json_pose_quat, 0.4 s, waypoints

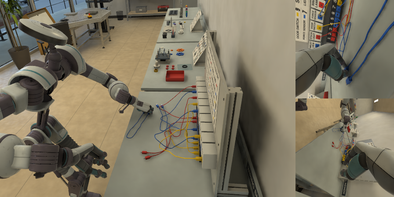R 535 -566 1143, 64 4 -76, 1 100 6, 8, tips 21 38 153, 23 79 155, 8 54 93. L 586 245 870, 23 60 -77, -96 29 -6, 1, tips 21 -43 153, 24 -73 155, 9 -54 87. Base. Camera 837 -1181 1830, -15 85 -50, 99 14 -6
{"right": {"position": [0.535, -0.566, 1.143], "rotation": [0.343, 0.014, 0.939, 0.025], "gripper": 0.008, "thumb": [0.021, 0.038, 0.153], "index": [0.023, 0.079, 0.155], "middle": [0.008, 0.054, 0.093]}, "left": {"position": [0.586, 0.245, 0.870], "rotation": [0.288, -0.569, 0.749, 0.181], "gripper": 0.001, "thumb": [0.021, -0.043, 0.153], "index": [0.024, -0.073, 0.155], "middle": [0.009, -0.054, 0.087]}, "base": [0.000, 0.000, 0.000]}

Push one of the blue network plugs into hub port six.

{"right": {"position": [0.535, -0.566, 1.142], "rotation": [0.342, 0.014, 0.939, 0.024], "gripper": 0.009, "thumb": [0.021, 0.038, 0.154]}, "left": {"position": [0.586, 0.245, 0.873], "gripper": 0.000, "thumb": [0.022, -0.051, 0.151], "index": [0.025, -0.065, 0.152], "middle": [0.009, -0.054, 0.081]}}
